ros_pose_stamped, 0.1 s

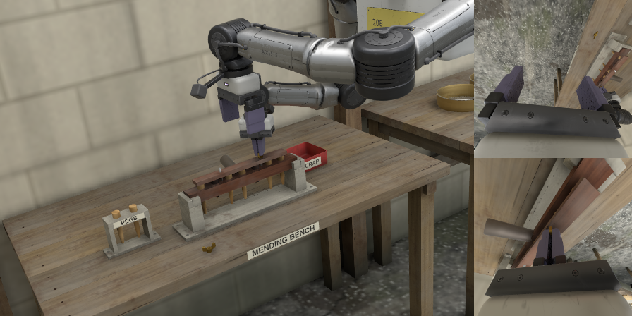R 281 -383 176, 0 0 -100, -70 71 0, 3. L 527 0 437, 0 0 -100, 0 -100 0, 94. Base. Camera 1082 1049 862, -41 -82 -39, -86 49 -13
right_pose: {position: {x: 0.2813, y: -0.3829, z: 0.1763}, orientation: {x: 0.381, y: -0.925, z: -0.001, w: 0.001}}
right_gripper: {position: 0.0032}
left_pose: {position: {x: 0.5274, y: -0.0004, z: 0.4375}, orientation: {x: 1.000, y: 0.000, z: 0.000, w: 0.000}}
left_gripper: {position: 0.0940}
base: {forward: 0.0000, left: 0.0000, turn_left: 0.000}

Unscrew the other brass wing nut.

right_pose: {position: {x: 0.2813, y: -0.3829, z: 0.1763}, orientation: {x: 0.618, y: -0.786, z: -0.001, w: 0.001}}
right_gripper: {position: 0.0004}
left_pose: {position: {x: 0.5273, y: -0.0008, z: 0.4372}, orientation: {x: 1.000, y: 0.000, z: 0.000, w: 0.000}}
